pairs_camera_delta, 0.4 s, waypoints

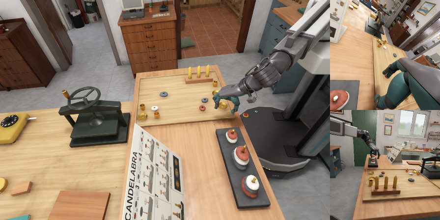R 269 -10 811, 9 69 72, -85 -32 42, 59, tips 15 11 122, 23 84 123, 6 84 123, -9 32 78, -18 32 70. Base. Camera 1532, -9 -69 -72

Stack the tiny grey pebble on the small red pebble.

position x=-13 y=-76 z=+148 rotation rx=+2.7 ry=+17.4 rz=+18.1 grip=+1 thumb thumb_x=+0 thumb_y=-1 thumb_z=+0 index index_x=+0 index_y=+0 index_z=+0 middle middle_x=+0 middle_y=+0 middle_z=+0 ring ring_x=+0 ring_y=+0 ring_z=-1 little little_x=+0 little_y=+0 little_z=+1 | base forward=+0 left=+0 turn_left=+0.0
